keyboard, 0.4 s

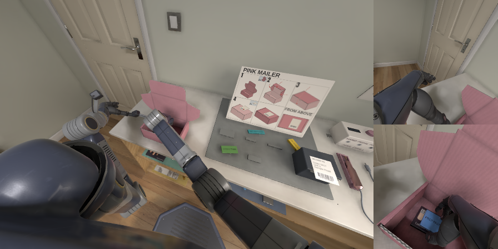R -138 554 438, -17 98 4, 26 0 97, 37, tips 15 11 124, 14 82 126, 6 43 74, -10 40 66, -21 39 59. L -307 415 442, 47 62 63, 80 0 -60, 96, tips 15 12 123, 21 -106 124, 4 -106 125, -13 -107 122, -28 -104 102. Base. Head 22 50. Camera 587, 0 77 64, 100 0 0

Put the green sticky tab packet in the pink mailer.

R> a1 r38 s3
